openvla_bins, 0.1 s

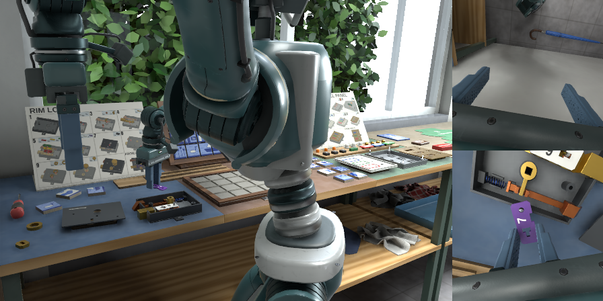R -227 102 1159, -6 96 29, -45 23 -86, 25. L -219 -1 523, -1 97 25, 43 23 -87, 110. Base. Camera 452, 2 -97 -25

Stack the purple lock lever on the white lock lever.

132 130 120 128 106 122 1 128 128 128 128 128 128 255 128 128 128
